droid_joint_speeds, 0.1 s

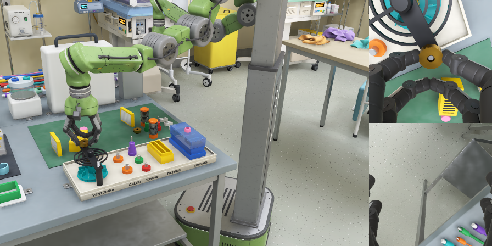R joints 0 -27 73 69 113 157 23, 443 -193 117, 0 0 -100, 1 100 0, 126, tips 18 -74 147, 18 74 147, -18 74 147, -18 -74 147. L joints 66 30 35 35 137 130 -90, 322 691 96, 4 -7 -100, 93 37 1, 19, tips 19 18 146, 18 -18 146, -18 -5 142, -18 5 141. Torso joints 706. Base. Camera -283 1585 650, 28 -86 -43, -95 -32 3

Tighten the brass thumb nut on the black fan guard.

[0.00, 0.01, 0.00, 0.00, 0.00, 0.00, 0.00, 0.00, 0.000, 0.000, 0.000, 0.000, 0.000, 0.000, 0.000, 0.000, 0.000, 0.000, 0.000, 0.000, -0.03, -0.02, 0.30, -0.43, -0.14, -0.09, -2.05, 0.97, 0.001, 0.010, 0.005, 0.000, -0.011, 0.010, 0.000, 0.000, 0.000, 0.000, 0.000, 0.000, 0.000, 0.000, 0.000, 0.00]
